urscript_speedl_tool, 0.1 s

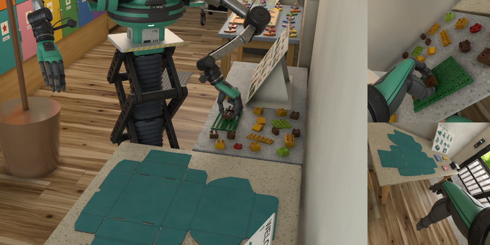R -413 602 1537, 0 100 0, 44 0 -90, 96, tips 15 -12 123, 21 106 124, 4 106 125, -13 107 122, -28 104 102. L 192 816 1759, 1 100 -1, -95 1 31, 26, tips 13 -24 124, 23 -65 125, 6 -66 125, -10 -43 56, -22 -41 51. Base. Camera 843, 1 44 90, 100 -2 0

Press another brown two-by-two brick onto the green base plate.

speedl(in_tool([0.000, 0.000, 0.000, 0.00, 0.00, 0.00]), a=5) # right
rq_move(0) # right
set_thumb([0.000, 0.000, 0.000]) # right
set_index([0.000, 0.000, 0.000]) # right
set_middle([0.000, 0.000, 0.000]) # right
set_ring([0.000, 0.000, 0.000]) # right
set_little([0.000, 0.000, 0.000]) # right
speedl(in_tool([0.000, 0.000, -0.015, 0.00, 0.00, 0.00]), a=5) # left
rq_move(182) # left
set_thumb([0.000, 0.000, 0.000]) # left
set_index([0.000, 0.000, 0.000]) # left
set_middle([-0.002, -0.011, 0.012]) # left
set_ring([0.000, 0.000, 0.000]) # left
set_little([0.000, 0.000, 0.000]) # left
set_base([0.000, 0.000, 0.00])
